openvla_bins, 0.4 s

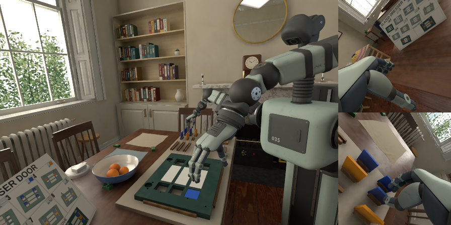R 172 116 1438, 7 97 22, -92 -3 40, 18, tips 12 24 104, 20 54 105, 5 55 105, -8 34 55. L 98 136 434, 6 97 23, 90 -15 42, 81, tips 13 10 103, 18 -89 104, 3 -89 105, -11 -90 102. Base. Camera 539, -6 -97 -23

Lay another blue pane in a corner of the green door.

129 134 130 128 128 128 57 128 128 128 128 128 128 128 128 128 128 128 128 128 128 128 128 128 128 255 128 128 128 128 128 128 128 128 128 128 128 128 128 128 128
